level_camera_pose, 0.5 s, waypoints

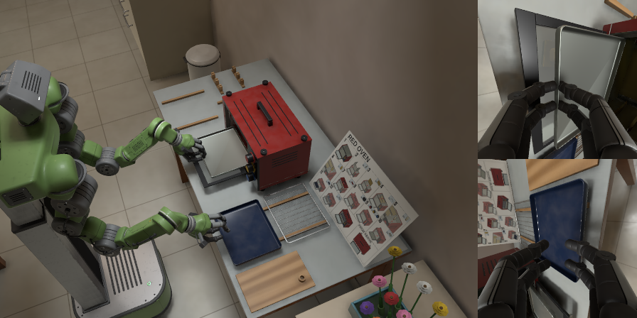R -125 1346 780, 65 71 26, -66 70 -27, 24, tips 19 -20 147, 18 20 146, -18 20 147, -18 -20 147. L -229 1371 1168, 53 83 18, 77 -56 32, 0, tips 18 6 146, 18 -8 144, -18 -7 145, -18 7 146. Base. Camera 1442, -3 77 64, 100 5 0
R469837445565571526434570473024t500500500i500500500m500500500r500500500 L443843542553583518577444532000t500500500i500500500m500500500r500500500 B500500500

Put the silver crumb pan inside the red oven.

R468841445561576524430565471024t500501500 L465843551552583519577445531000t500467475i500541469m500542467r500456461 B500499500
